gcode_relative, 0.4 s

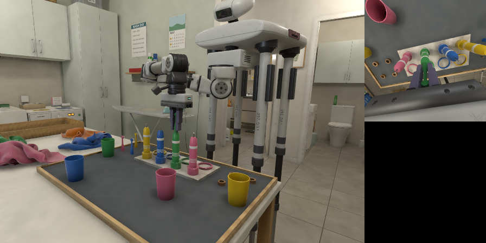R 603 89 179, 0 -1 -100, 18 -98 1, 14. Base. Camera 1090 669 333, -65 -74 -17, -75 66 2

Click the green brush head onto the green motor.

G91 G1 X0.0 Y0.1 Z-4.5 A0.0 B0.0 C0.0 S26.9
